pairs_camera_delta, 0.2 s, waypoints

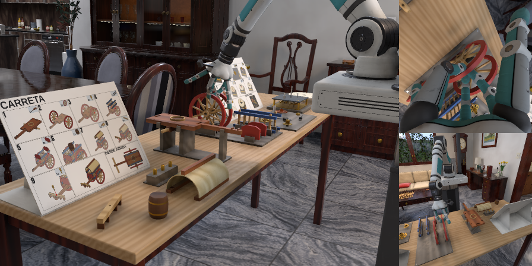R 45 -156 1687, -35 83 43, 49 -22 84, 6, tips 0 -11 146, 105 -35 136, 6 9 147, -6 9 147, -107 -35 134. Base. Camera 1276, 3 -96 -27

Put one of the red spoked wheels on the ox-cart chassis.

position x=+1 y=-15 z=-3 grip=-1 thumb thumb_x=+0 thumb_y=+22 thumb_z=-15 index index_x=-4 index_y=+2 index_z=+3 middle middle_x=-11 middle_y=-18 middle_z=-14 ring ring_x=+12 ring_y=-17 ring_z=-14 little little_x=+6 little_y=+2 little_z=+5 | base forward=+0 left=+0 turn_left=+0.0
